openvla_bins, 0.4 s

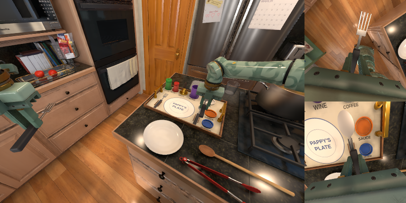R 274 27 597, 1 78 62, 88 29 -38, 19. L -350 64 327, 0 78 63, 98 -11 14, 19. Base. Head -10 39. Camera 505, 0 -78 -63

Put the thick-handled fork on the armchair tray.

133 139 156 128 136 134 0 128 128 128 128 128 128 0 128 128 128 128 128
